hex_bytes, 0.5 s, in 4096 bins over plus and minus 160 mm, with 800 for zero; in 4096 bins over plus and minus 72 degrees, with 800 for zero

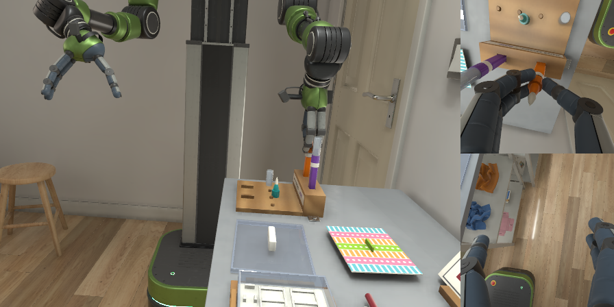R -328 107 814, 13 83 -54, -98 3 -20, 126, tips 0 -75 146, 12 74 147, -12 74 147. L 201 205 821, 0 99 -11, -3 11 99, 7, tips 0 13 145, 12 -11 146, -12 -11 147. Base. Camera 330, 2 28 96, 100 -6 0

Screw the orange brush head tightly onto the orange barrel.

8008008008008008000008008008008008008008008008007EF7E78038058A3E1EFFF800800800800800800800800800800800800
